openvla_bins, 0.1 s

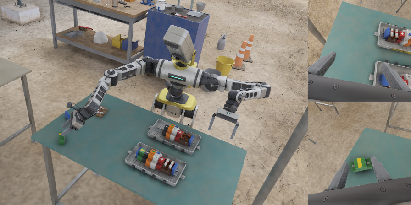R -484 147 1408, -77 58 26, -18 -59 79, 54. L 351 159 1381, -38 92 -5, -89 -35 30, 110. Base. Camera 1067, 12 -81 -58

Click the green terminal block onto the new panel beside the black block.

125 133 131 128 127 128 102 128 128 128 128 128 128 255 128 128 128
